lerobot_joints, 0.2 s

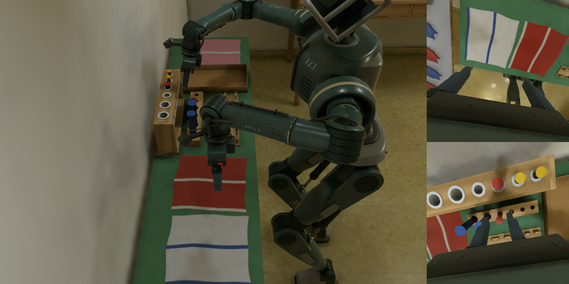R joints 88 39 -83 95 -100 88 -126, 534 -175 206, 21 1 -98, 1 -100 -1, 36. L joints -20 120 26 108 117 -85 28, 394 367 302, 0 0 -100, 0 -100 0, 110. Torso joints 347. Base. Camera 346 1184 1195, 5 -72 -69, -100 -3 -4
{"right_j1.pos": 88.4, "right_j2.pos": 39.4, "right_j3.pos": -83.0, "right_j4.pos": 94.5, "right_j5.pos": -100.5, "right_j6.pos": 88.4, "right_j7.pos": -125.9, "right_grip.pos": 33, "left_j1.pos": -20.0, "left_j2.pos": 119.6, "left_j3.pos": 26.3, "left_j4.pos": 107.7, "left_j5.pos": 117.5, "left_j6.pos": -84.9, "left_j7.pos": 28.3, "left_grip.pos": 100, "t1.pos": 346.9, "forward.pos": 0.0, "left.pos": 0.0, "turn_left.pos": 0.0}

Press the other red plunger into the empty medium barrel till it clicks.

{"right_j1.pos": 85.7, "right_j2.pos": 41.1, "right_j3.pos": -84.3, "right_j4.pos": 99.8, "right_j5.pos": -102.5, "right_j6.pos": 86.6, "right_j7.pos": -122.4, "right_grip.pos": 33, "left_j1.pos": -20.1, "left_j2.pos": 119.7, "left_j3.pos": 26.3, "left_j4.pos": 107.7, "left_j5.pos": 117.4, "left_j6.pos": -84.9, "left_j7.pos": 28.4, "left_grip.pos": 100, "t1.pos": 346.9, "forward.pos": 0.0, "left.pos": 0.0, "turn_left.pos": 0.0}
